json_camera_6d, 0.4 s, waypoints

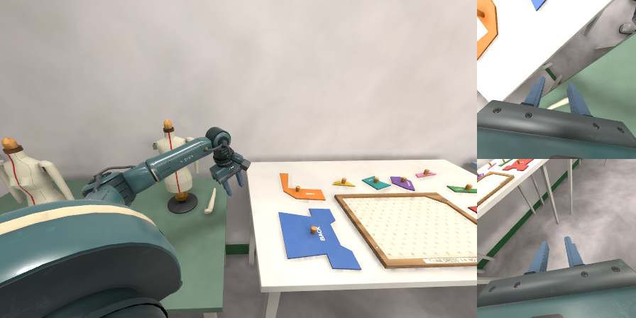R 540 481 2, 60 24 76, 68 35 -65, 32. L -12 104 677, 23 79 57, -76 51 -40, 44. Base. Head 43 29. Camera 1325, 0 -87 -49
{"right": {"position": [0.540, 0.481, 0.002], "rotation": [0.424, -0.904, -0.051, 0.676, 0.354, -0.647], "gripper": 0.032}, "left": {"position": [-0.012, 0.104, 0.677], "rotation": [0.605, 0.339, -0.720, -0.761, 0.512, -0.399], "gripper": 0.044}, "base": [0.000, 0.000, 0.000], "head": [0.750, 0.507]}

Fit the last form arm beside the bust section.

{"right": {"position": [0.540, 0.480, 0.002], "rotation": [0.424, -0.904, -0.051, 0.676, 0.354, -0.647], "gripper": 0.032}, "left": {"position": [-0.075, 0.099, 0.755], "rotation": [0.191, 0.672, -0.715, -0.979, 0.081, -0.185], "gripper": 0.044}, "base": [0.000, 0.000, 0.000], "head": [0.749, 0.507]}
